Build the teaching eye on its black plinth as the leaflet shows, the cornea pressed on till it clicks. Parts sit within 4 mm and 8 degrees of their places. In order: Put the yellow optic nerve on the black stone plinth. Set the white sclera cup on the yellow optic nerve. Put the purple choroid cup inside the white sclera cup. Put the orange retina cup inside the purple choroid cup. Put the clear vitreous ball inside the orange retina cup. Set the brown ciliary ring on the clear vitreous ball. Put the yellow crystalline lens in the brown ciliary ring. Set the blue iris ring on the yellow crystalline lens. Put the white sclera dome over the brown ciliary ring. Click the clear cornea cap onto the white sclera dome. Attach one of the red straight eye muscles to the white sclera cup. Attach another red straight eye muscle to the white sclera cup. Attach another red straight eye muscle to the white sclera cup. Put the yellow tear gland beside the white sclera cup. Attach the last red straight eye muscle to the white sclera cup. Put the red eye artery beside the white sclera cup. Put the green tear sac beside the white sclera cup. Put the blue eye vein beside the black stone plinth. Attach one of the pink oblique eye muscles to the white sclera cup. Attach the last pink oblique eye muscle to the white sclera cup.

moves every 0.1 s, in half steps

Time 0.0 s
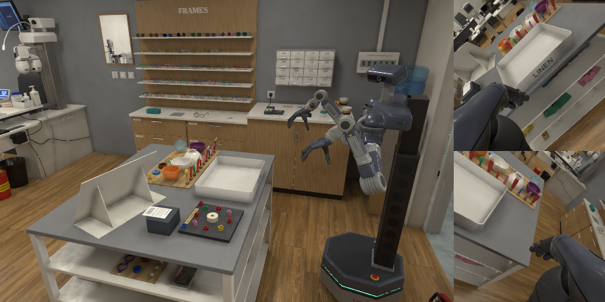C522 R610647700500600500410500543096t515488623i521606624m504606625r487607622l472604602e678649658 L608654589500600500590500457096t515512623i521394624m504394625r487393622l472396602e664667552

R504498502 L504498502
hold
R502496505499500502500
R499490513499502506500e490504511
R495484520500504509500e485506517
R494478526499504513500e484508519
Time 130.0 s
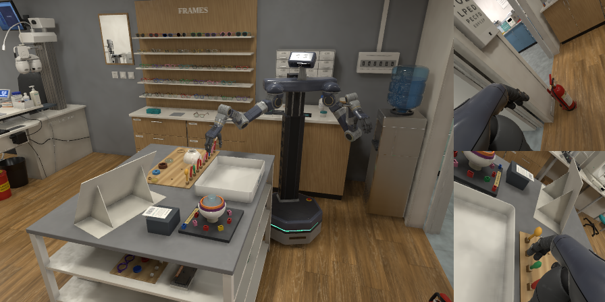C522 R477669673501600500433501426083t515498624i523596625m506596625r490540566l478539560e519652757 L710658714504598478478522595096t515512623i521394624m504394625r487393622l472396602e725684772

B483437512
B483437512
B483438511
B484441511
B485446510
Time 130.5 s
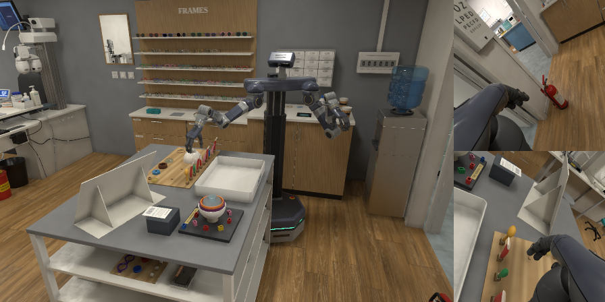C522 R448669673501600501436501423083t515498624i523596625m506596625r490540566l478539560e487652759 L679658724505598479474522594096t515512623i521394624m504394625r487393622l472396602e692684784

B486452509
B488458508
B491465507
B493474505
B495483503
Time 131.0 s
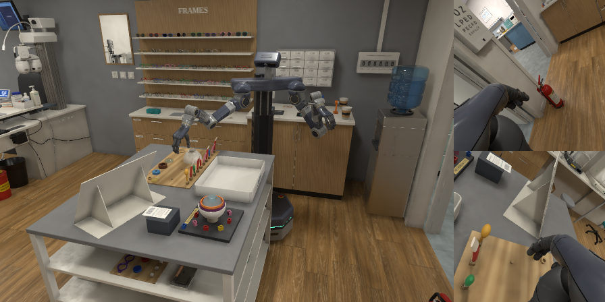C522 R430669672501600501439501421083t515498624i523596625m506596625r490540566l478539560e467652760 L660658730506598479471522593096t515512623i521394624m504394625r487393622l472396602e671684790

B498492502
hold
hold
hold
hold
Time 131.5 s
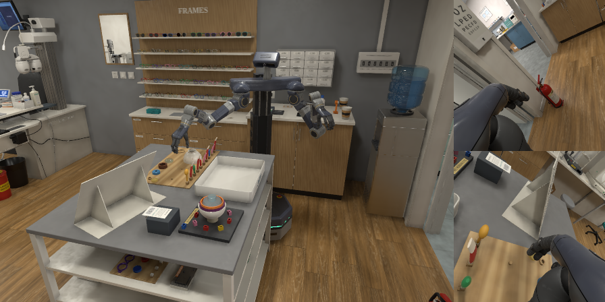C522 R430669672501600501439501421083t515498624i523596625m506596625r490540566l478539560e466652760 L659658731506598479471522593096t515512623i521394624m504394625r487393622l472396602e670684791

hold
hold
hold
hold
R487512515
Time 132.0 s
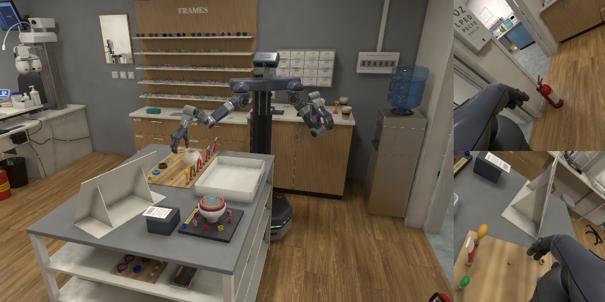C522 R429669672501600501439501421083t515498624i523596625m506596625r490540566l478539560e465652760 L659658731506598479471522593096t515512623i521394624m504394625r487393622l472396602e670684790

R466528528
R449542538500498500500
R440550546
R435556551
R433556551498498501500
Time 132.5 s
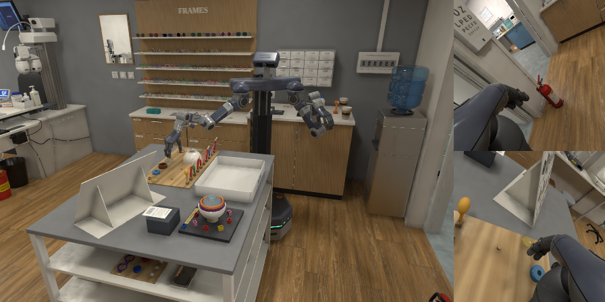C522 R415681682501600501440501420083t515498624i523596625m506596625r490540566l478539560e464658767 L659658731506598479471522593096t515512623i521394624m504394625r487393622l472396602e670684790

R433556552
R433556551500498500500
R434554549
R439550545499498503500
R453538536
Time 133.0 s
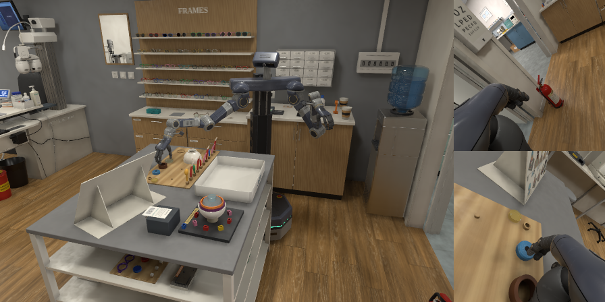C522 R397697695501600500442501419083t515498624i523596625m506596625r490540566l478539560e462659772 L659658731506598479471522593096t515512623i521394624m504394625r487393622l472396602e670684790

R468526527
R485512515
hold
hold
hold
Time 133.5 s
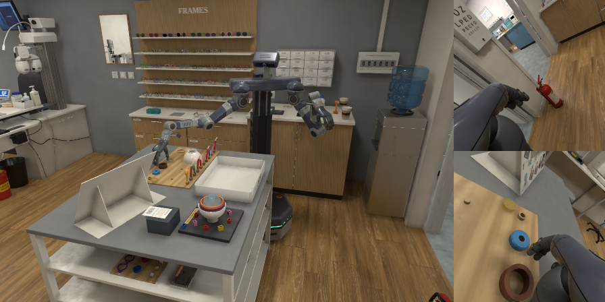C522 R392701698500600500442500419083t515498624i523596625m506596625r490540566l478539560e462659773 L659658731506598479471522593096t515512623i521394624m504394625r487393622l472396602e670684791

R503512503t500505500i500495500m500496500
R503524503i500494500m500495500
R503526503t500505500i500494500m500495500
R503520503498498501500t500505500i500494500m500495500
R503512503t500505500i500494500m500495500
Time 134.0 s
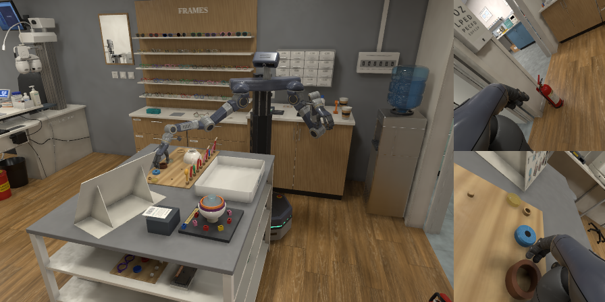C522 R392707699500600500442500418068t515505624i523587625m506589625r490540566l478539560e463661773 L659658731506598479471522593096t515512623i521394624m504394625r487393622l472396602e670684790

R502504504500500500500t500505500i500494500m500495500
Rt500505500i500494500m500495500
Rt500504500i500495500m500495500
Rt500504500i500495500m500495500
Rt500504500i500495500m500495500
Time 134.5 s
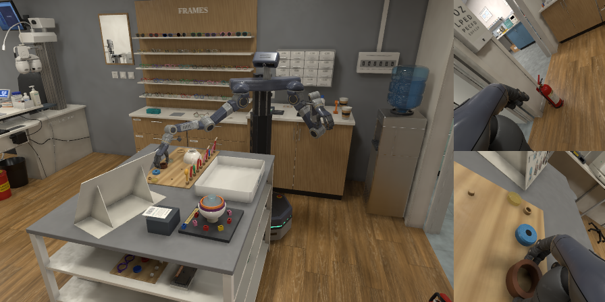C522 R392707699500600500442500418055t515511624i523580625m506582625r490540566l478539560e463661773 L659658731506598479471522593096t515512623i521394624m504394625r487393622l472396602e670684790

Rt500499500i501500500m500495500
Rt500499500i500501500m500495500
Rm500498500
Rt501510500i499496500m500497499r500500499l500500499
R503494501t501519498i499491499m500494498r500500497l501500497
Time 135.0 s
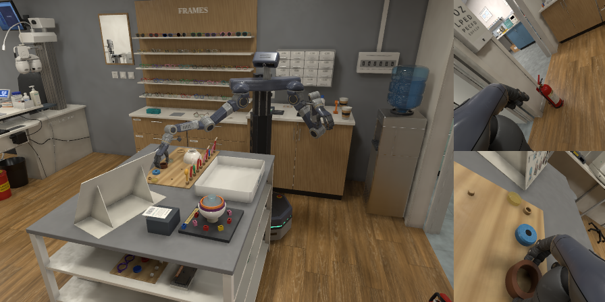C522 R392707699500600500442500418053t515511625i523579625m506578625r490540565l478539559e463661773 L659658731506598479471522593096t515512623i521394624m504394625r487393622l472396602e670684790

R505476502t501525496i499489498m500491497
R512456501t501522497i499489499m500490498r500500497e492496512
R533442501t501523496i499487498m500488497r500500497l501500498
R555438502l501500498
R572434501r500500497l500500498
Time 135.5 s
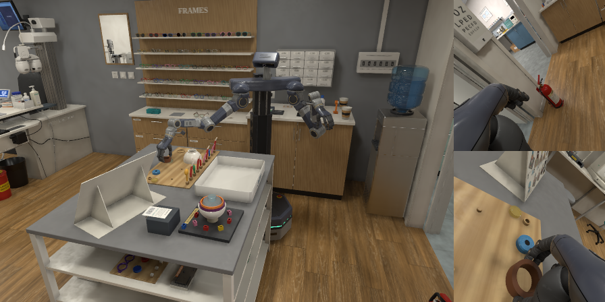C522 R401694698500600500442500418050t515513624i524578625m506578625r490540561l479539555e463663777 L659658731506598479471522593096t515512623i521394624m504394625r487393622l472396602e670684790

R581432499r500500497l500500498
R587432499
R590432500501498497500r500501498l500501498
R590434500e502500499
R589434498500498500500e500496496
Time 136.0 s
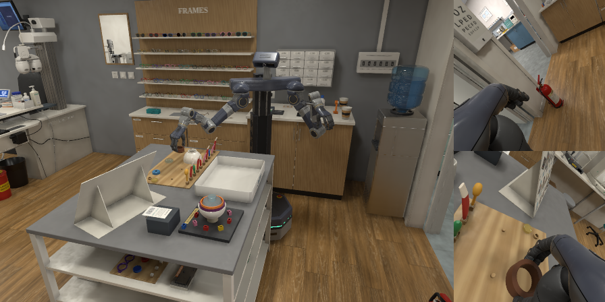C522 R424676698500600500443500418050t515513624i524578625m506578625r490541558l479540552e465667780 L659658731506598479471522593096t515512623i521394624m504394625r487393622l472396602e670684790

R590434500r499501498l500501499e499492487
R591436499e497488479
R589438498501498497500
R582442498r500502499l500501499
R565452499
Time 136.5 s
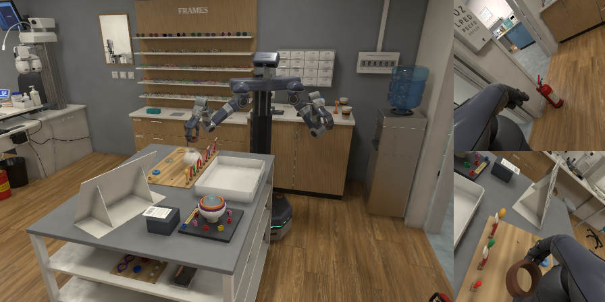C522 R447660697500600500443499417050t515513624i524578625m506578625r490543556l478542551e465664775 L659658731506598479471522593096t515512623i521394624m504394625r487393622l472396602e670684790

R547466501
R525480502
hold
hold
hold
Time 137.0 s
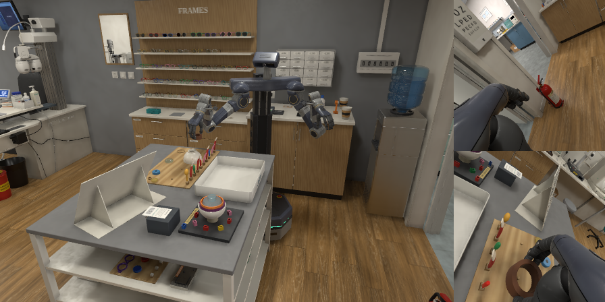C522 R451657697500600500444500417050t515513624i524578625m506578625r490543556l478542551e465662772 L659658731506598479471522593096t515512623i521394624m504394625r487393622l472396602e670684790

hold
Re495494504
R503498501e480480520
Re465464535
Re461452541
Re464448542
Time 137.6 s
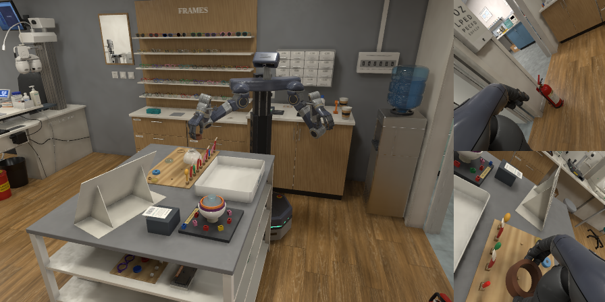C522 R452657697500600500444500417050t515513624i524578625m506578625r490543556l478542551e458655778 L659658731506598479471522593096t515512623i521394624m504394625r487393622l472396602e670684790

Re466438541
Re468434542
Re474432540
Re480428533
Re484428533
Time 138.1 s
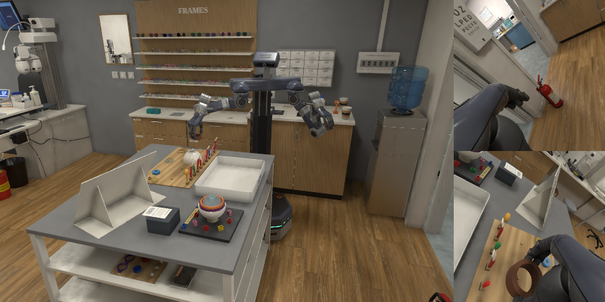C522 R452657697500600500444500417050t515513624i524578625m506578625r490543556l478542551e451637789 L659658731506598479471522593096t515512623i521394624m504394625r487393622l472396602e670684791

Re492452521
hold
hold
hold
R501498502 B501503499
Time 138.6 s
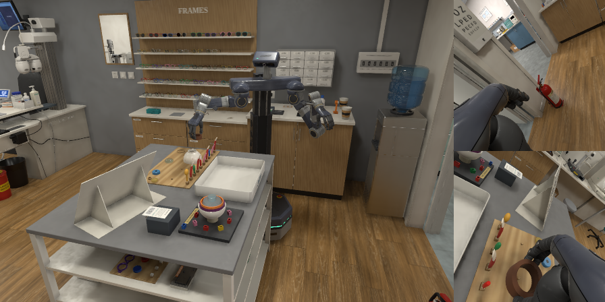C522 R452657697500600500444500417050t515513624i524578625m506578625r490543556l478542551e450631792 L659658731506598479471522593096t515512623i521394624m504394625r487393622l472396602e669684791

B505510497
B509520495
B513529492
B518538490
B522546488
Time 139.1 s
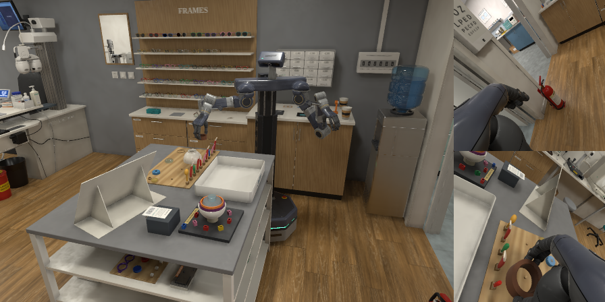C522 R461657696500600500442500419050t515513624i524578625m506578625r490543556l478542551e462631790 L669658725506598479473522594096t515512623i521394624m504394625r487393622l472396602e681684785

B524551486
B526555484
B527559484
B528560484
B528559484
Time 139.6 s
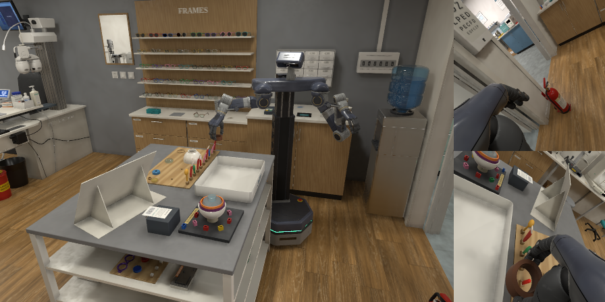C522 R486657692500600500437500422050t515513624i524578625m506578625r490543556l478542551e492631787 L696658709504598478479522595096t515512623i521394624m504394625r487393622l472396602e711684768

B527557484
B525554485
B523549487
B520542489
B516534491
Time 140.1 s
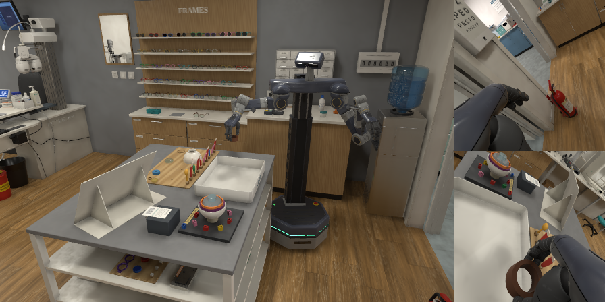C522 R510657687500600500433500426050t515513624i524578625m506578625r490543556l478542551e520631781 L720658692503598478484522596096t515512623i521394624m504394625r487393622l472396602e737684751

B512525493
B507516495
B503507498
B503501499
B506500498
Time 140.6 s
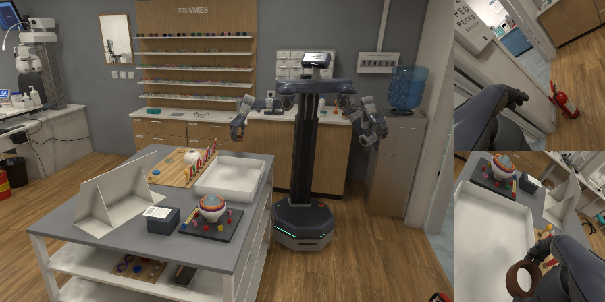C522 R515657685500600500432500427050t515513624i524578625m506578625r490543556l478542551e527631779 L725658688503598478485522596096t515512623i521394624m504394625r487393622l472396602e744684745

B511501495
B515502493
B520502492
B525503490
B529503488
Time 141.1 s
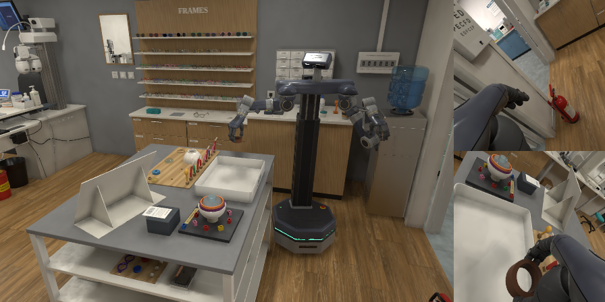C522 R513657680500600500430500429050t515513624i524578625m506578625r490543556l478542551e528631773 L723658676502598478488522597096t515512623i521394624m504394625r487393622l472396602e744684734

B532504486
B536504485
B540504484
B544504482
B547505480
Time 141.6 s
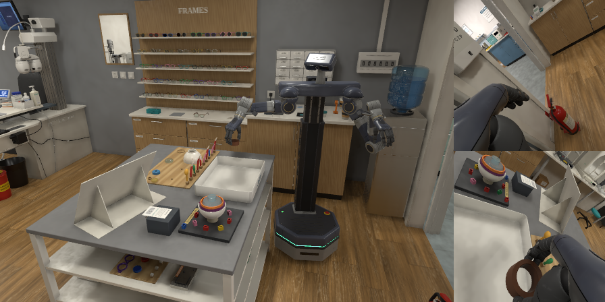C522 R509657669500600500426500432050t515513624i524578625m506578625r490543556l478542551e528631760 L718658655501598478493522597096t515512623i521394624m504394625r487393622l472396602e741684708

B550505479
B553505478
B555506477
B557506476
B559506476
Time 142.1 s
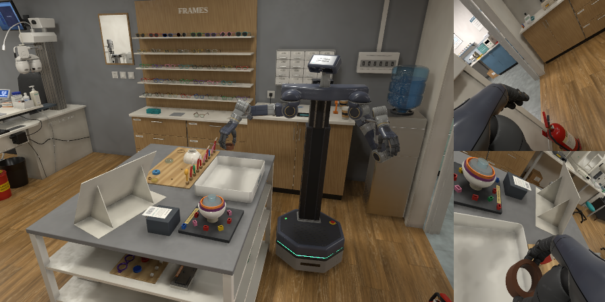C522 R500657651500600500420500440050t515513624i524578625m506578625r490543556l478542551e528631742 L707658617499598478502522598096t515512623i521394624m504394625r487393622l472396602e736684671

B561506475
B563506474
B564506473
B564506473
B564506473
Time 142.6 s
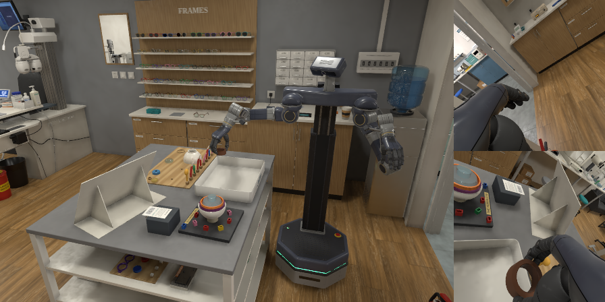C522 R489657634500600500415500447050t515513624i524578625m506578625r490543556l478542551e525631720 L693658582497598478511522597096t515512623i521394624m504394625r487393622l472396602e725684629

R502498504 B564506473
B564506474
B564506474
B563506474
B561506474
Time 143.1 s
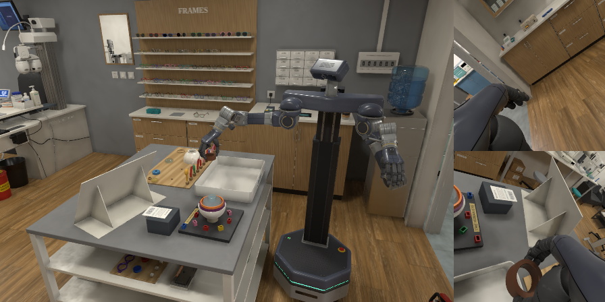C522 R474657615500600500410500457050t515513624i524578625m506578625r490543556l478542551e520631698 L670658540495598479522522595096t515512623i521394624m504394625r487393622l472396602e710684587

B560506475
B558506476
B555505477
B553505478
B551505479
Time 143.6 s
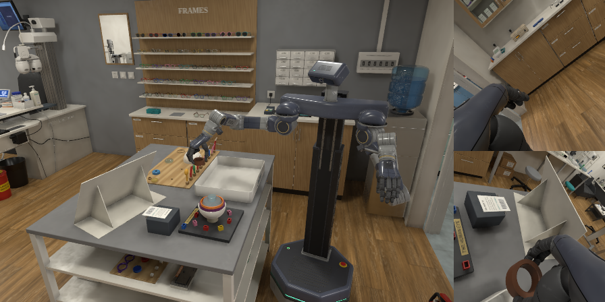C522 R461657601500600500406500465050t515513624i524578625m506578625r490543556l478542551e514631680 L649658508493598479530522593096t515512623i521394624m504394625r487393622l472396602e692684552

B548505480
B544505482
B540504483
B537504484
B533504486
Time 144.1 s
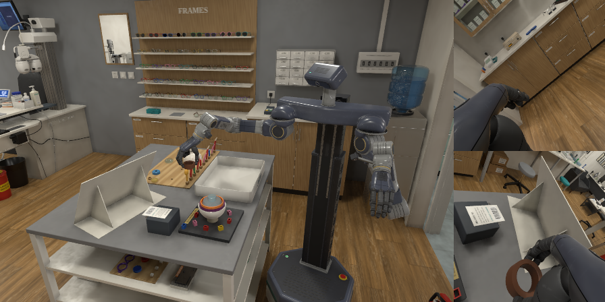C522 R449657591500600500404500472050t515513624i524578625m506578625r490543556l478542551e508631666 L631658486491598480537522590096t515512623i521394624m504394625r487393622l472396602e677684526

Rt502523496m500489498 B529503488
B525502490
B521502491
B516502493
B512502495
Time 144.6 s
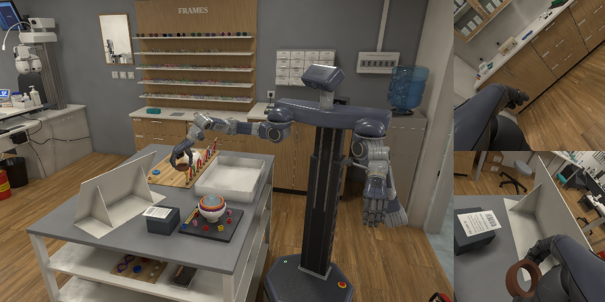C522 R443657586500600500403500476050t515513624i524578625m506578625r490543556l478542551e505631659 L620658474491598480540522589096t515512623i521394624m504394625r487393622l472396602e668684512

B507501497
hold
hold
hold
hold
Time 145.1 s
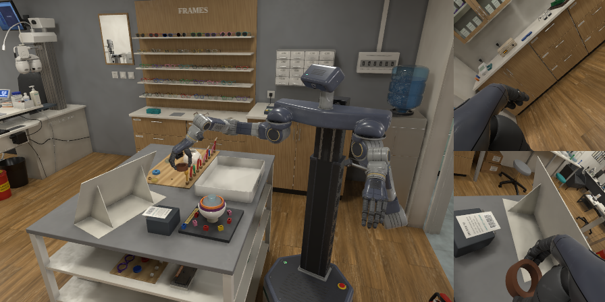C522 R442657586500600500403500476050t515513624i524578625m506578625r490543556l478542551e504631658 L619658473490598480540522589096t515512623i521394624m504394625r487393622l472396602e667684510

hold
R519504482
R538510464
R556518448
R566522436e481502474
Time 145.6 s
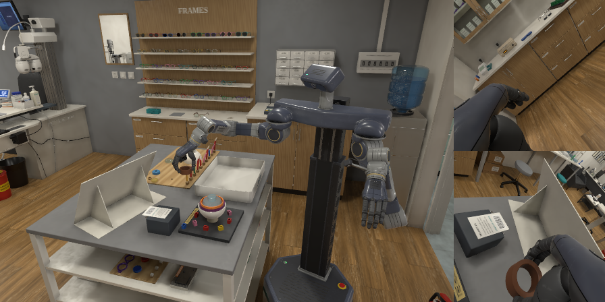C522 R449660578500600500403500476050t515513624i524578625m506578625r490543556l478542551e502633655 L619658472490598480540522589096t515512623i521394624m504394625r487393622l472396602e667684510

R571524429500498500500e477502463
R572522427e473502457
R574524428e471504447
R573524430e471508439
R571522431e471506437
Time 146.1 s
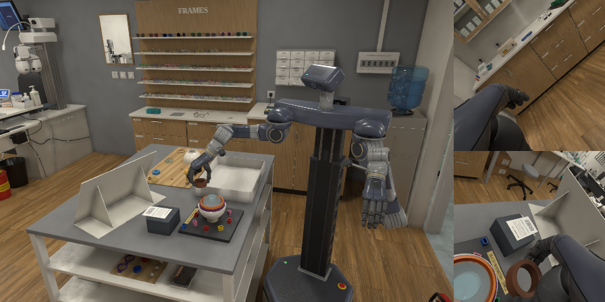C522 R468667558500600500403500475050t515513624i524578625m506578625r490543556l478542551e495634642 L619658472490598480540522589096t515512623i521394624m504394625r487393622l472396602e667684510

R566522436500498500500e475502429
R553516449e481502439
R537510466e488504458
R521506483e494502473
hold
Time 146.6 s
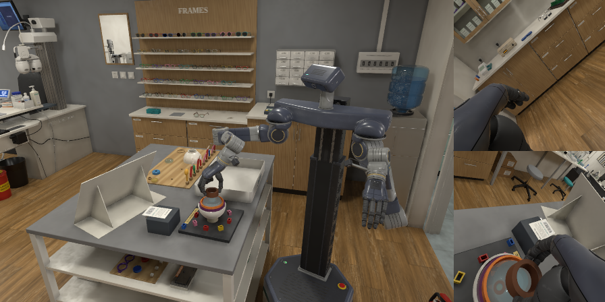C522 R480671546500600500403500475050t515513624i524578625m506578625r490543556l478542551e491634629 L619658472490598480540522589096t515512623i521394624m504394625r487393622l472396602e667684510

hold
hold
hold
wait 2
R499498502
hold
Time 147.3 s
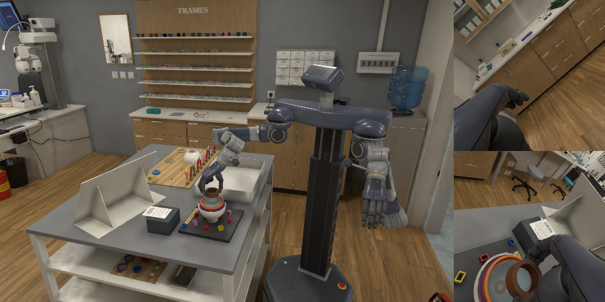C522 R480671546500600500403500474050t515513624i524578625m506578625r490543556l478542551e491634629 L619658472490598480540522589096t515512623i521394624m504394625r487393622l472396602e667684510

hold
hold
R502502501
R500506500
R499508502
R499510502
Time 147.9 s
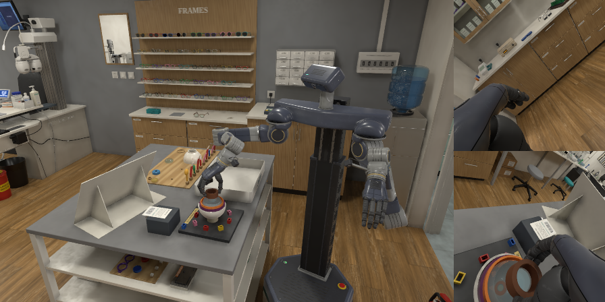C522 R480672546500600500403500474050t515513624i524578625m506578625r490543556l478542551e491635630 L619658472490598480540522589096t515512623i521394624m504394625r487393622l472396602e667684510

R502510501
R502510501
R502510501
R501510503
R501510503
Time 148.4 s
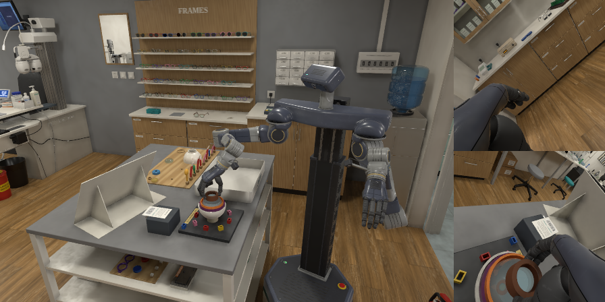C522 R480676546500600500403500474050t515513624i524578625m506578625r490543556l478542551e492637630 L619658472490598480540522589096t515512623i521394624m504394625r487393622l472396602e667684510

R502510501
R502508501
R502506501
hold
hold
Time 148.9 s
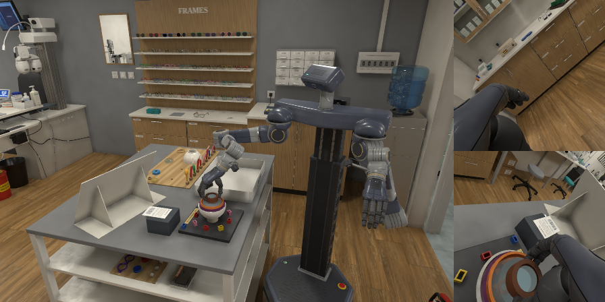C522 R480678546500600500403500474051t515512624i524578625m506578625r490543556l478542551e492638630 L619658472490598480540522589096t515512623i521394624m504394625r487393622l472396602e667684510

R502502501t501512499i500494500m500494499
R502504501t500499500i500499500m500499500
Rt500499500i500501500m500501500
R501498503t500498500i500503500m500503500
R502476501t500497500i500504500m500504500
R500456504t500493500i500508500m500509500r500499502l500499501e495472498
R491454516499502502500t500492500i500509500m500510500r500496504l501497503
